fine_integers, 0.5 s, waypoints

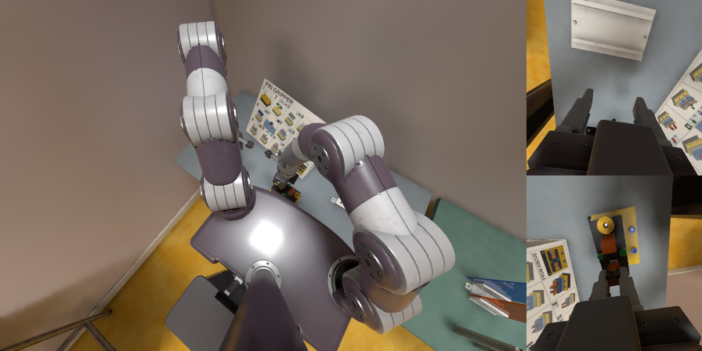R 258 124 180, 0 0 -100, -100 0 0, 19. L 265 387 149, 1 0 -100, 100 0 1, 66. Base. Camera -11 36 913, 31 22 -92, 57 -82 0
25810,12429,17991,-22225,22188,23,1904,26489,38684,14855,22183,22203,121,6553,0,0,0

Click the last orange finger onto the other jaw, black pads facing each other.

25830,12539,16898,-22181,22197,29,1,26483,38664,14865,22187,22204,119,6553,5,-3,1
